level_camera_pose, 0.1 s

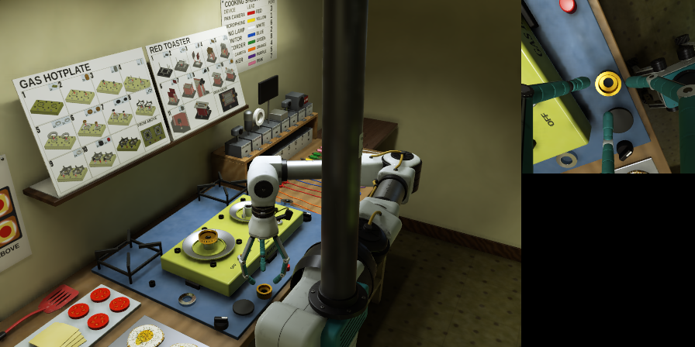R 0 836 1058, 0 100 0, 6 0 -100, 56, tips 0 -34 199, 30 17 200, -30 17 200. Base. Camera 914, 0 44 90, 100 1 0
R500709515500600500506500400056t500500500i500500500m500500500 B500500500

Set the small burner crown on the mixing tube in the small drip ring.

R500713514500600500506500400056t500501500
